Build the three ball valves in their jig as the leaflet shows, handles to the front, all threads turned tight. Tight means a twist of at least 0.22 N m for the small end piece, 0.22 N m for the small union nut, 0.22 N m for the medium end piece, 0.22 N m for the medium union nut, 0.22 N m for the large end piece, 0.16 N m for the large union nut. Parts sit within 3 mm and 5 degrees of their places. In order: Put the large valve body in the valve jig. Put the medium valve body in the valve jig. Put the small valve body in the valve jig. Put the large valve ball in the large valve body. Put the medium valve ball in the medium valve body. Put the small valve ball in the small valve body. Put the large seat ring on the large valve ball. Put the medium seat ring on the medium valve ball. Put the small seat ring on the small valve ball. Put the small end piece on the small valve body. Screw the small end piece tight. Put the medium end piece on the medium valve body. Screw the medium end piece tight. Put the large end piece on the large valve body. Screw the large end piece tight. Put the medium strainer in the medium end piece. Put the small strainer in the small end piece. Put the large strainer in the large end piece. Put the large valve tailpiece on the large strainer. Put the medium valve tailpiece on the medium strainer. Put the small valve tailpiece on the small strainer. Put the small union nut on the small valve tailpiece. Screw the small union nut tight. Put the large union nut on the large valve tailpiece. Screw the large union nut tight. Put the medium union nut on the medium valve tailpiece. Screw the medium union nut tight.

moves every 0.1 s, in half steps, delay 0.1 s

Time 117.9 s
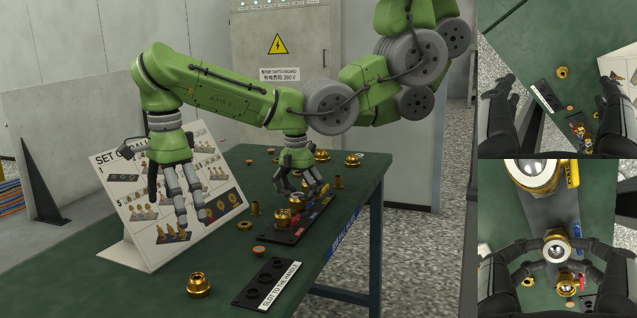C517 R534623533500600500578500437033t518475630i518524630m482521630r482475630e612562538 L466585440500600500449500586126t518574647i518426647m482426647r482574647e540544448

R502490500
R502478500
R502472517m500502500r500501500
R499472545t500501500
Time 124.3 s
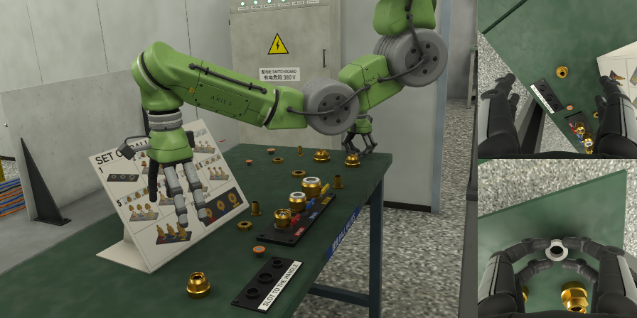C517 R610635662500600500573500432015t519484631i518515631m482513630r482485631e613550588 L467584441500600500449500586126t518574647i518426647m482426647r482574647e540544448

R468438482
R444426459
R426424434
R416434415
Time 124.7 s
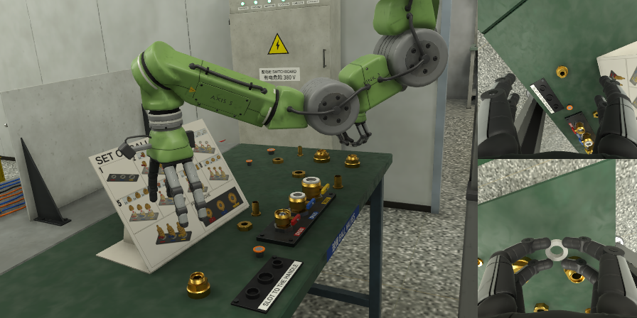C517 R601622656500600501573501432015t519484631i518515631m482513630r482485631e611551581 L467584441500600500449500586126t518574647i518426647m482426647r482574647e540544448

R413446404498500500500
R414456398
R415464394
R418472393
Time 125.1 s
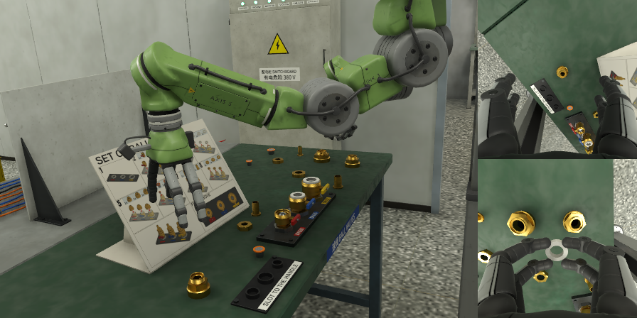C517 R582611636501600501573500432015t519484631i518515631m482513630r482485631e607554565 L466585440500600500449500586126t518574647i518426647m482426647r482574647e540544448

R419478389
R419484387
R422488385
R424490384
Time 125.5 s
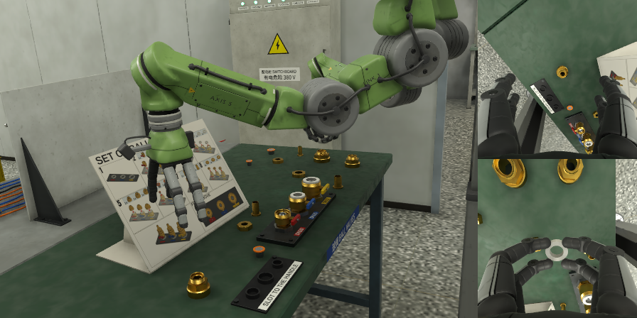C517 R565607613501600501573500432015t519484631i518515631m482513630r482485631e607556551 L466585440500600500449500586126t518574647i518426647m482426647r482574647e540544449

R426494382e509498465
R427498381
R429500379
R434504378
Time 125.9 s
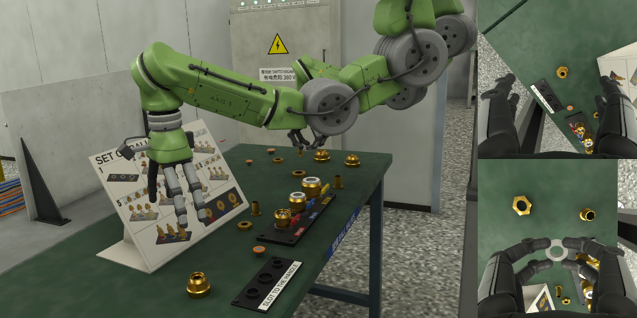C517 R549605589501600501573500432015t519484631i518515631m482513630r482485631e609556543 L466585440500600500449500586126t518574647i518426647m482426647r482574647e540544448

R436506377
R437508375
R439512373
R445516373
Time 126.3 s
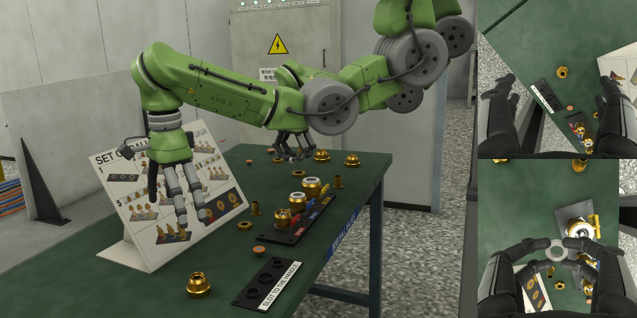C517 R535607563501600501573500432015t519484631i518515631m482513630r482485631e608557541 L466585440500600500449500586126t518574647i518426647m482426647r482574647e540544448

R450520372
R457524369
R463530369
R473536371
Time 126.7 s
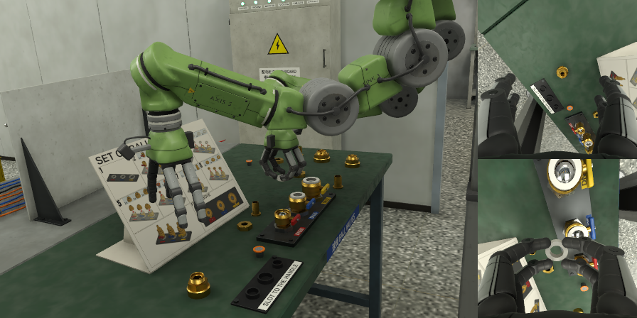C517 R524611536501600501573500432015t519484631i518515631m482513630r482485631e601559539 L466585440500600500449500586126t518574647i518426647m482426647r482574647e540544449

R483538378
R496534402
R505528429
R507516463
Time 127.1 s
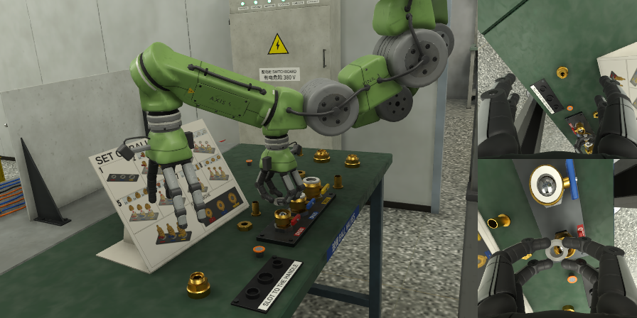C517 R521619513501600501573500432015t519484631i518515631m482513630r482485631e595561533 L466585440500600500449500586126t518574647i518426647m482426647r482574647e540544448

hold
hold
hold
hold
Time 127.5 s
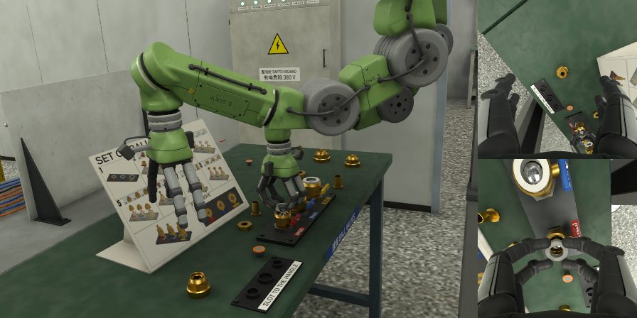C517 R521620510500600500573500432015t519484631i518515631m482513630r482485631e595561532 L466585440500600500449500586126t518574647i518426647m482426647r482574647e540544449

hold
R502502500
R502508500
R502510500t500504497m500495498
R502512500
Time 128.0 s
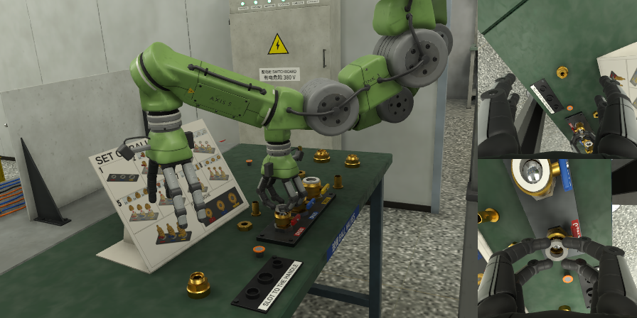C517 R521621510500600500573500432015t519484631i518515631m482513630r482485631e595561532 L466585440500600500449500586126t518574647i518426647m482426647r482574647e540544448

R504512501
R504512501
R504510501m500494497
hold
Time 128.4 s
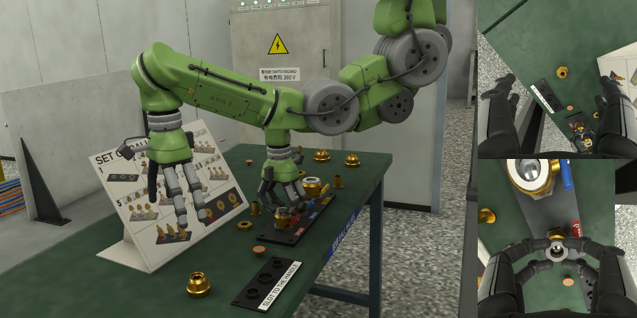C517 R521624510500600500573500432014t519484630i518515631m482513631r482485631e595562532 L466585440500600500449500586126t518574647i518426647m482426647r482574647e540544448

hold
hold
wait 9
R502500500t500502499i500493497m500495497r500507497 L506498510500490500500t500494500i500506500m500506500r500494500
Rt500500499i500498498m500499498r500502498 L510504517500478500500t500489500i500511500m500511500r500489500e509498506
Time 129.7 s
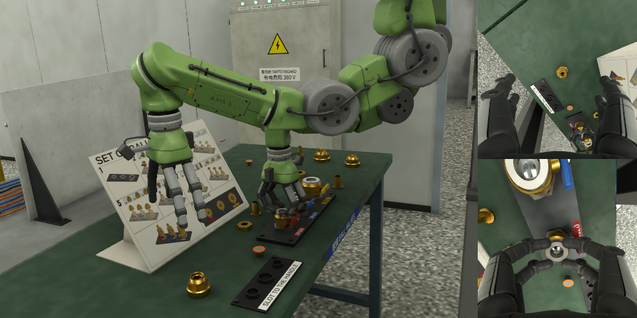C517 R521624510500600500573500432014t519484630i518515631m482513631r482485631e595562532 L466585440500600500449500586126t518574647i518426647m482426647r482574647e540544448

R502498500t500497500i500503499m500504499r500497499 L513510522500474500500t500488500i500512500m500512500r500488500
R504496501t500497501i500505500m500507501r500495500 L513512522500472500500t500491500i500511500m500511500r500489500
R502484500t500497501i500505500m500507501r500495500 L512522519500462500500t500493500i500511500m500511500r500489500
R503472503500502500500m500504501 L509532515500454500500t500495500i500511500m500511500r500489500
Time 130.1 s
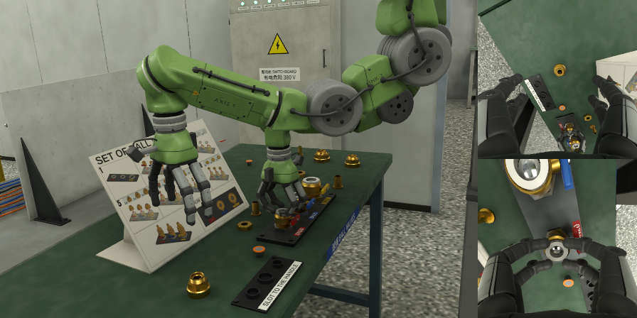C517 R521624510500600500573500432018t519482630i518516630m482516630r482484630e595562532 L468587444500600500434500575106t518561647i518439647m482439647r482561647e542545450

R512452511500506500500i500501500r500499500 L509538513500450500500t500495500i500511500m500511500r500489500
R527440525502512500500 L509540513500450500500t500494500i500511499m500511499r500489499
R552436548500520500500 L508538510500448500500t500493500i500511495m500511495r500489495
R577442571500526500500 L506536508500448502500t500492500i500512490m500512490r500488490
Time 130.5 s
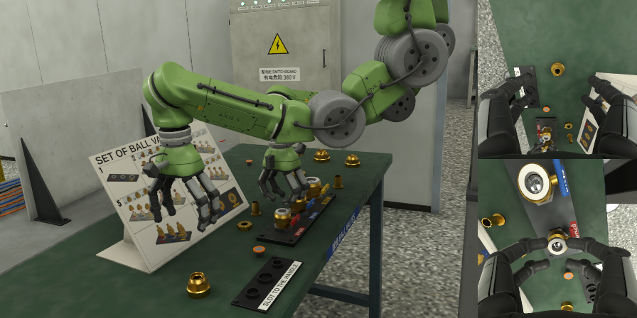C517 R523615513500600500570500428023t519480631i518520631m482519631r482480630e598561533 L470595447501600500412500548087t518555647i518452647m482452647r482548647e544551451

R592456587500530498500 L506536508500448502500t500491499i500513485m500513485r500487485
R596472592500532498500 L506536508500448500500t500491495i500511488m500511488r500489488
R596488592500532498500 L505538505500448500500t500491492i500503493m500503493r500497493
R592498587502528499500 L503540503500448502500t500491489i500503498m500503498r500497498
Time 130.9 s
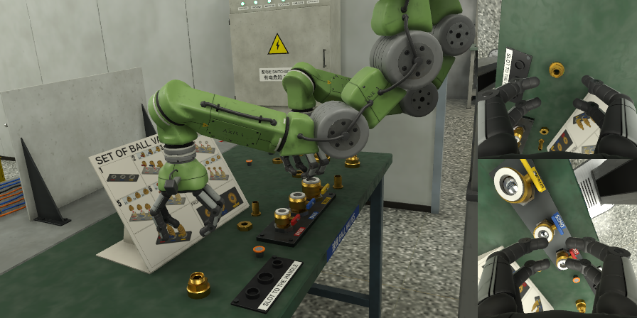C517 R541605529499600499554500416023t519480631i518519631m482519631r482481630e616560538 L470603448501600500401500511059t518544646i518468633m482468633r482532633e545557451

R573504570502520499500 L503542503500450500500t500489488
R553508551502514499500 L503540503500452500500t500489497i500508498m500508498r500492498
R530506528 L504536501500460500500t500502502i500501500m500501500r500499500
L504530501500468502500t500502499
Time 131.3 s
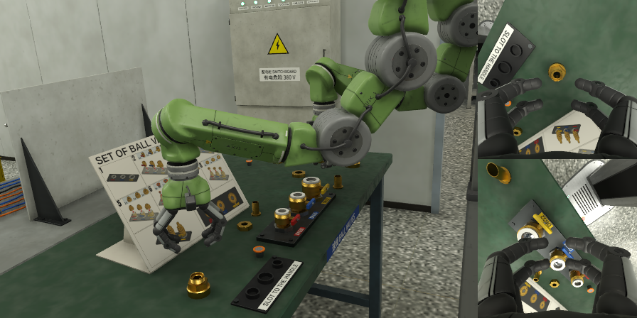C517 R556605544499600499540500408023t519480631i518519631m482519631r482481630e632558537 L471612449501600500403501475043t518531633i518471631m482471631r482529631e546560451

R502500500500500498500 L502528500500474502500t500500495
L501526502500476500500t500496495i500499500m500499500r500501500
L503516503t500495498i500509496m500509496r500491496
L504504501t500501500i500499500m500499500r500501500
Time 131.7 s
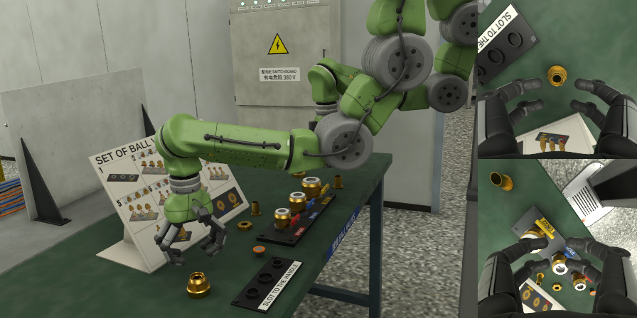C517 R557606545500600500539500408023t519480631i518519631m482519631r482481630e632558536 L471618449501600500411500455043t518531631i518471631m482471631r482529631e547562451

L502498499500500502500t500500499
L502498499
hold
hold
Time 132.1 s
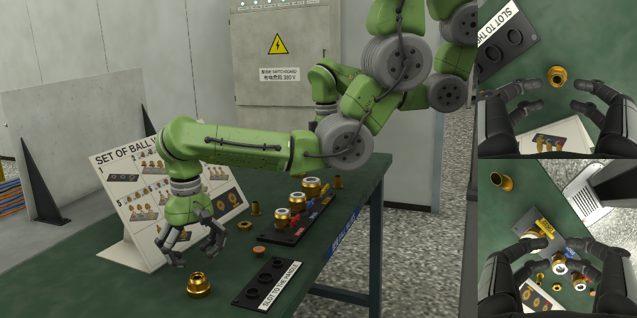C517 R557606545500600500539500408023t519480631i518519631m482519631r482481630e632558536 L471619449500600500412500453042t518530631i518472631m482472631r482529631e548562451

L502498500
R504500501 L502500500
L502502500
R504500501
R502500500
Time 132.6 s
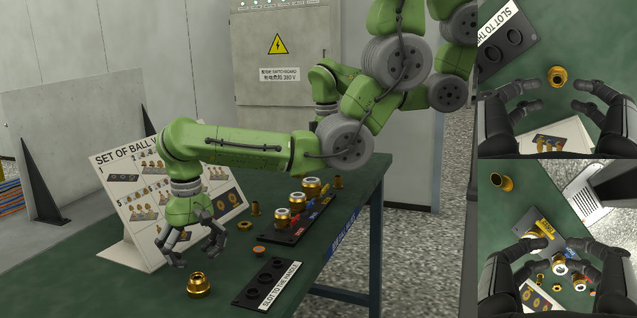C517 R557606545500600500539500408023t519480631i518519631m482519631r482481630e632558536 L471619449500600500411500453042t518529630i518471631m482471631r482529631e548563451

hold
hold
L502518499500502500500t500498501i500501500m500501500r500499500
L502538499502506500500t500496499i500505498m500505498r500495498
L504552499502506500500t500497500i500502500m500502500r500498500
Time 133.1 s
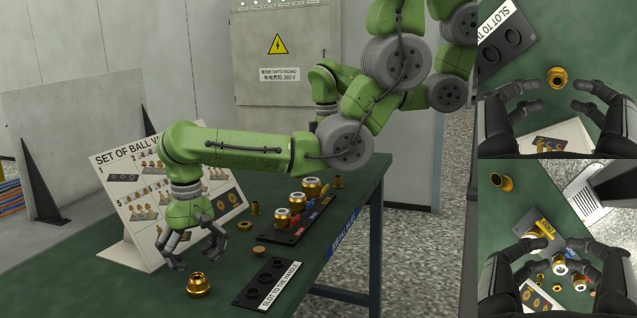C517 R557606545500600500539500408023t519480631i518519631m482519631r482481630e632558536 L471622449500600500411500454041t518529631i518471631m482471631r482529631e548563451

L502556499500504500500t500497499i500504499m500504499r500496499
L502548500t500495499i500508498m500508498r500492498
L502534500t500501500i500501500m500501500r500499500
L502516500t500502501i500498501m500498501r500502501
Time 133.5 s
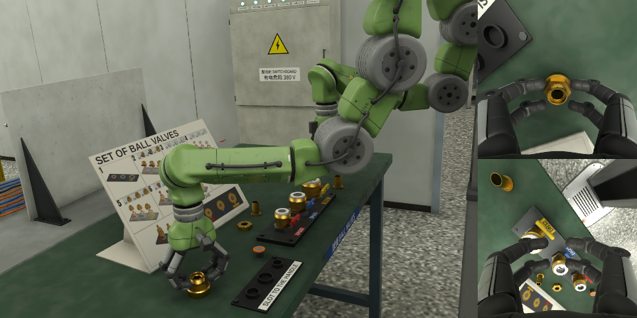C517 R557606545500600500539500408023t519480631i518519631m482519631r482481630e632558536 L471633449501600500410501457030t518524629i518477629m482477629r482523629e548564451

Lt500503501
hold
hold
Lt500495500i500503500m500503500r500497500
Lt500493500i500508500m500508500r500492500
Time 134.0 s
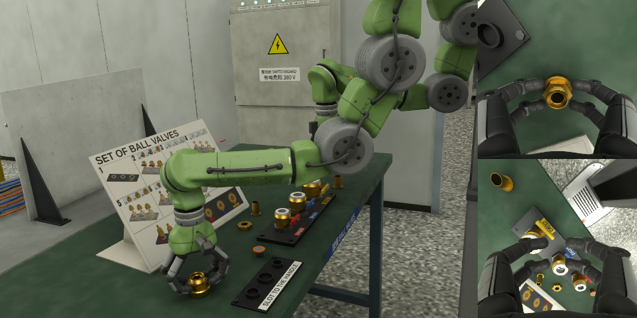C517 R557606545500600500539500408023t519480631i518519631m482519631r482481630e632558536 L471634449500600500410500457036t518526630i518474630m482474630r482526630e548564451

Lt500494500i500510500m500510500r500490500
Li500505500m500505500r500495500
Lm500504500r500496500
Lt500502499i500503498m500503498r500497498
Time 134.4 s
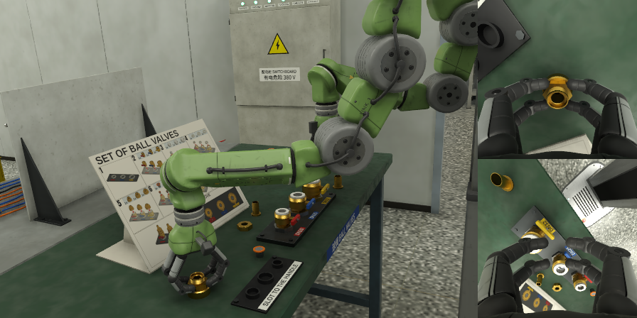C517 R557606545500600500539500408023t519480631i518519631m482519631r482481630e632558536 L471634449500600500410500457023t518520631i518481631m482481631r482519631e548564451

Lt500498498i500509496m500509496r500491496
Lt500494496i500515492m500514492r500486492
L502496499t500495498i500511495m500511495r500488495
L502494499t500496498r500488494
